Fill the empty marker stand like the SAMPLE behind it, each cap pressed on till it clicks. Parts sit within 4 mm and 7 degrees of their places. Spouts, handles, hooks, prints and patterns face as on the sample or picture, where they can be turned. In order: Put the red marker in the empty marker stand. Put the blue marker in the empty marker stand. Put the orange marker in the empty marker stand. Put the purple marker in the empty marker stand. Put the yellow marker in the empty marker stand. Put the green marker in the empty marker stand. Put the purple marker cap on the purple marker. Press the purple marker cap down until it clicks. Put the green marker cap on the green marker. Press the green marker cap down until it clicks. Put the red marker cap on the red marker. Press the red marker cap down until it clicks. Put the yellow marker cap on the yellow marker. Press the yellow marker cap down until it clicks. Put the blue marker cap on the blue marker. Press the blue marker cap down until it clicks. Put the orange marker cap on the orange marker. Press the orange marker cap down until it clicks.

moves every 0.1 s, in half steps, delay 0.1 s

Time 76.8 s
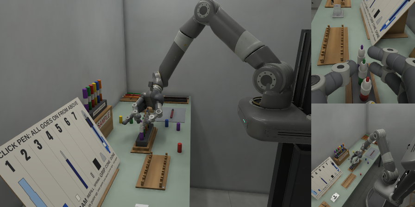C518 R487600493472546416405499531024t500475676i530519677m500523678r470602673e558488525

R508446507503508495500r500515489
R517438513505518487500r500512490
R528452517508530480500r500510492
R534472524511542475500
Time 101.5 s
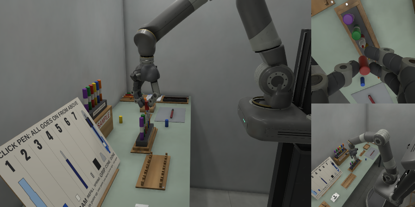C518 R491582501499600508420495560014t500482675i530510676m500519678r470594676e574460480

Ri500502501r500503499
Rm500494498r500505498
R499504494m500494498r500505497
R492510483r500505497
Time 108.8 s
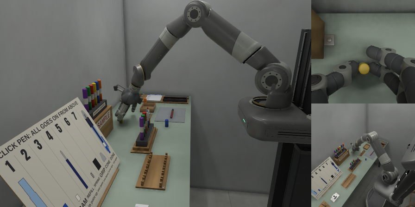C518 R453620554457590509521500598013t500483675i530510675m500519678r470619662e546490510

R512438487500492500500t500506498i500500501m500490497r500492506
R523420475500482500500t500505499i500501501m500490497r500492505
R545422454502466500500t500504499i500502501m500491497r500492505
R564434435502450500500t500503499i500503500m500492497r500494504
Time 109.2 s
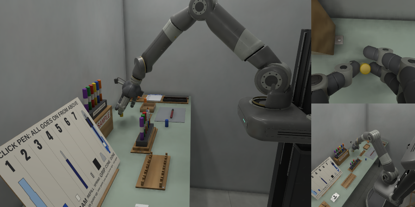C518 R456608551456589507515500599013t500483675i530509676m500519679r470610668e552482508

R571440428502444502500t500502499i500503501m500493498r500493504
R570440426502444502500t500501500i500503501m500494498r500496502
R570440424502442500500r500500499
R569442420502442500500m500493498r500501499
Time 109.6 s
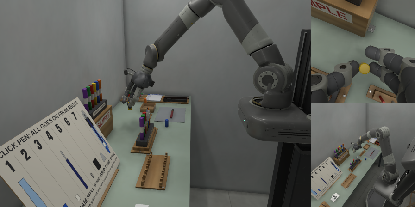C518 R470593535455589492476496597014t500482675i530512676m500519679r470602673e570469508

R569442422500442500500t500503499r500500499
R568444426500442498500r500500499
R562462436500448498500t500503499m500495498r500502499
R550484447500454500500r500504498
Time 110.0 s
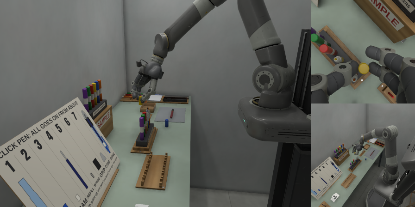C518 R486581518462589476437493578014t500481676i530513677m500518678r470602672e585461502

R528510468500468500500t500502499r500504498
R510526488500484498500r500503498e493510524
R502522498r500503498
R500506500498498498500t500503499
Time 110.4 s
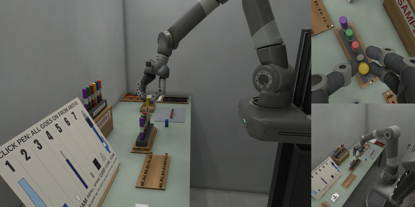C518 R493582510468590469420493560014t500481676i530513677m500518678r470607670e587460502

Rt500504498m500494498r500500501
Rr500497502
R498502500r500495503
R492508491t500505499i500499500m500493498r500495503
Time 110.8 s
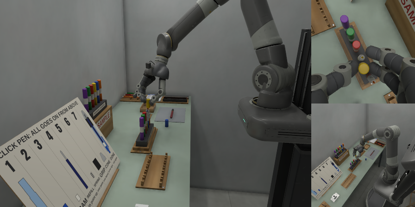C518 R493582510469589468420494560014t500481675i530513677m500518678r470608670e587460503

R486516482i500498500r500493503
R484524481t500506498m500492497r500493503
R489532486t500505498r500494503
R497534495t500504499i500501500m500493498r500497502
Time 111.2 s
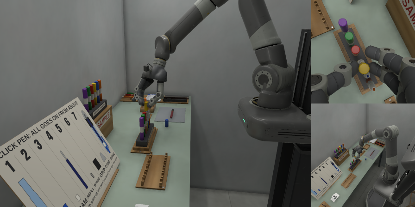C518 R490585507469590468420494560014t500482676i530511677m500518678r470599674e584462504

R500532498t500503499m500494498r500501500
R500526500t500502499r500504498
R500518500i500502500m500495498r500507497
R500510500r500508496
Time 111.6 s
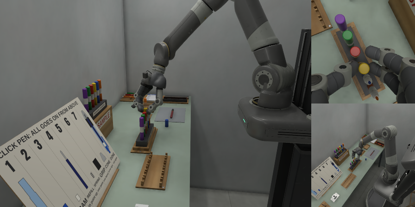C518 R490592506469589468420494560014t500481676i530512677m500518678r470598675e581464508

Ri500501500m500494498r500506496
Rt500504499i500499500m500493498r500502499
Rt500506499i500497500m500492498r500497501
Rt500505499i500498500m500494498r500496502
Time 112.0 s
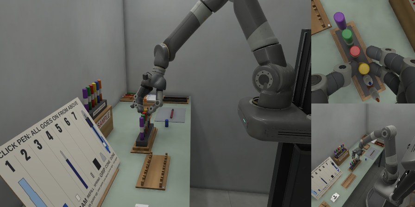C518 R490594506469589468420494560014t500481675i530512677m500518678r470605671e581465508

Rt500501500i500501500m500498500r500499501
R500500500500498500500t500498500i500503500m500501500r500503499
Rt500497500i500504500m500502500
R500502500500498500500t500496499i500505500m500503499r500501499
Rt500495499i500505500m500504499
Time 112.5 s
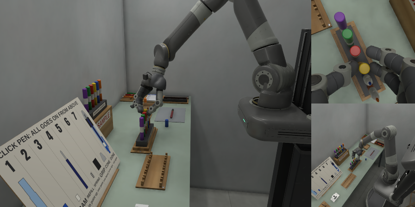C518 R490594506469589468420494559016t500480676i530514677m500520679r470606671e581465508

R500498500500498500500t500493500i500510501m500506500r500509494
R500484500t500494501i500509501m500505500r500514490
R498472502500502500500t500495501i500507501r500515489
R491464508497504496500r500511492
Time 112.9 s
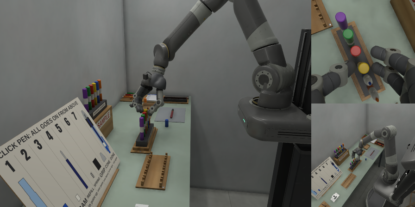C518 R490592506470589467419494558028t500474675i530522677m500525678r470612667e581464508

R481464514494504491500i500502500r500507494
R473480518492502489500
R473500518491500488500r500502498
R484510512
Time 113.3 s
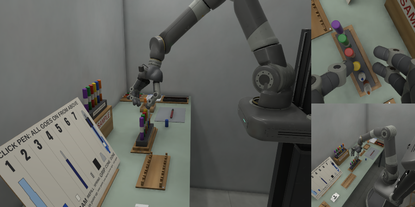C518 R486586509473590465420500560031t500472676i530526678m500527678r470623658e580465508

R495514503
R502520500
R504528499500500500500
R502538500
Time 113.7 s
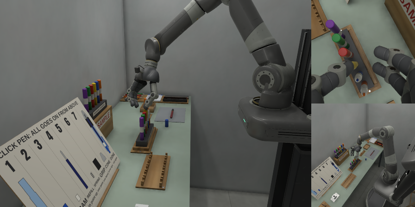C518 R484588510477590462420505560031t500472675i530526678m500527678r470624657e576468511

R502544500
R502544500t500496502
Rt500495504
Rt500494505
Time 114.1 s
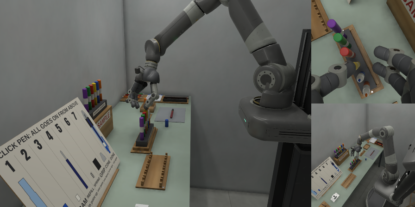C518 R485588510478589460420507560028t500475673i530526678m500527678r470624657e575469512

Rt500493505
R498538498t500486505i500506500m500506500
R498524498t500484505i500507500
R496502501t500484505
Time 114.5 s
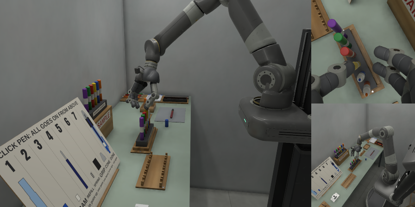C518 R485588510479589460421508560032t500472674i530527678m500528678r470624657e574469512

R503474504506508507500t500487504
R510448510505522505500t500491502m500501500
R525456519505538503500t500502499
R530484524504550499500t500507497
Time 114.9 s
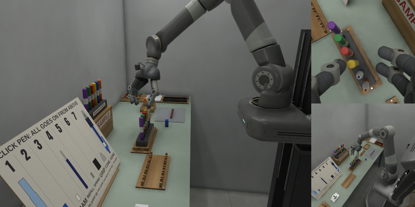C518 R486581512473590465428505569053t500456679i530533678m500533678r470624657e582463504

R532500528502556498500t500508497
R535502529502558498500
R537504529502558498500
R534510528504556497500
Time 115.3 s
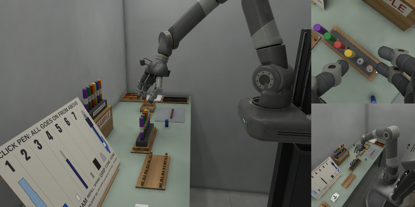C518 R492581518464591478459505591046t500463676i530533678m500533678r470624657e588458497

R532518528504556497500
R532526528502558498500
R532534528502558498500
R532540528504556497500
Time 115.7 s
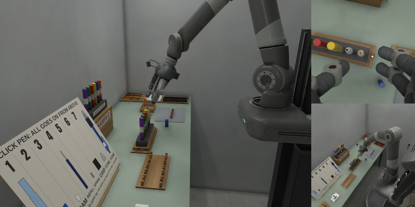C518 R500584525460591497502505600045t500464676i530533678m500533678r470624657e592456490

R528542525504550497500
R525542521502546498500
R525544521502544498500
R523548522504542497500
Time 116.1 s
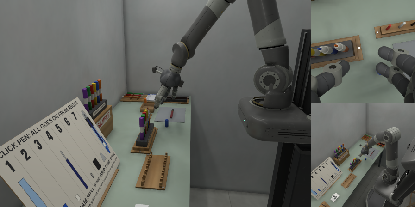C518 R507593531463592513541503591045t500464676i530533678m500533678r470624657e589456488

R523548520504542497500e448514484
R523548520502542498500e443518481
R526550525502546498500e430524470
R521544520502540498500
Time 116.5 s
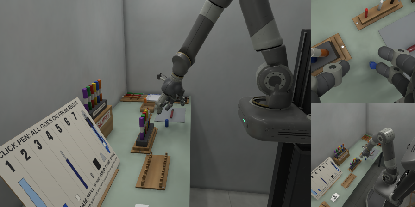C518 R512604535471592525567502574045t500464676i530533678m500533678r470624657e578459485

R513530514502528498500
R508514509502514498500
hold
R500502500
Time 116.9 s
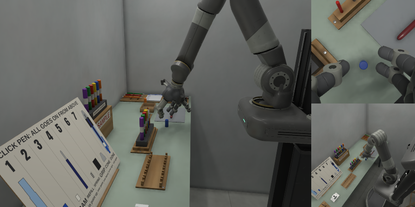C518 R515610539478593531582500558045t500464676i530533678m500533678r470624657e568463480

hold
Rm500499500
R500514500t500509500i500491500m500491500
R500538502t500511500i500489500m500488500
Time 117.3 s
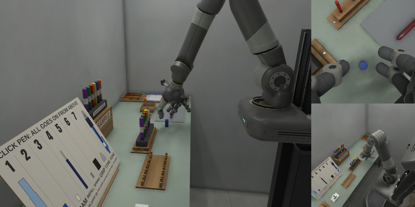C518 R515611539478593531582500558045t500464676i530533678m500533678r470624657e567463480

R500548502t500511500i500489500m500488500
R500540502t500512500i500489500m500493500
R502522500t500504500i500495500m500494500
Rt500504500i500495500m500496500
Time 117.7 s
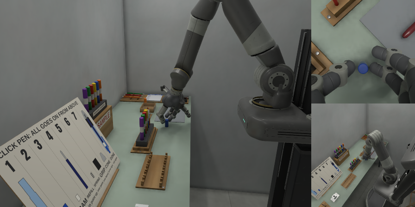C518 R515619539479593531582500558021t500476676i530521678m500520678r470624657e560468483

Ri500499499m500498499
Rt500508497i500494498m500494497r500495504
Rt500514495i500490497m500489496r500493506
R500490500t500514495i500490497m500489496r500492506
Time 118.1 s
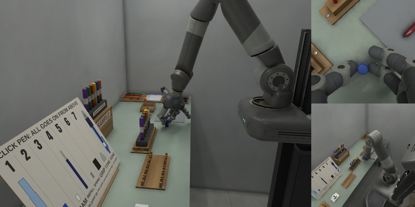C518 R516620539478593531582500558014t500480675i530515677m500518678r470622659e560468483

R500472500m500488496r500492506
R497444496500494500500t500510497m500486495r500492506
R492420491502484500500t500507497i500500501m500488496r500492505
R487420484502468500500t500505498i500502501m500489496r500492505
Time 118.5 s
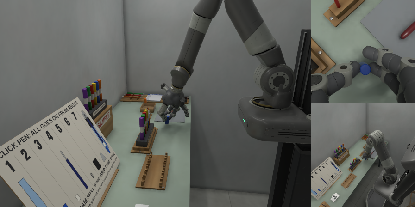C518 R515614539478593531581500559012t500484674i530507674m500519678r470614665e565464481

R479438478502456500500t500504499i500503501m500490497r500492505
R477448478502452500500t500502499i500504501m500492497r500492505
R477452478500452500500t500502500m500492498r500492504e557484519
R477454478500452500500i500503501r500492504e545488511
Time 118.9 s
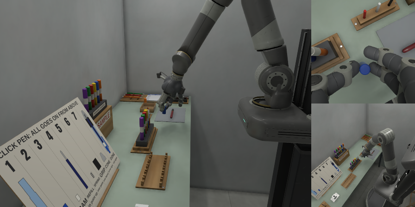C518 R511599534470592525559498580013t500483675i530510676m500519678r470604671e582457483

R474452475500448500500t500503499m500491497r500493504
R474450475500446500500
R472448473502444502500m500493498r500498501
R472448473502442502500r500501499
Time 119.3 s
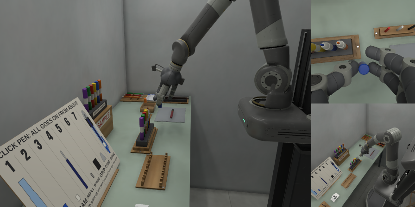C518 R506588529463592512525497597014t500481676i530512676m500518678r470596676e592455484

R472454475500442500500r500503498
R475460477500442500500
R477470480500442500500
R480480482502442500500t500503499r500502499
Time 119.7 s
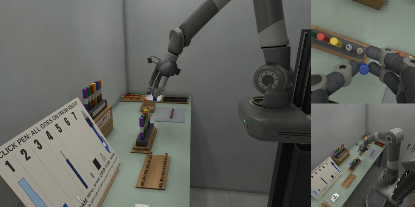C518 R500577523460592497481495598014t500481675i530513676m500518679r470598675e595454485

R481490486502442500500
R483498487502442500500
R486510491502446500500r500502499
R488522492500452500500
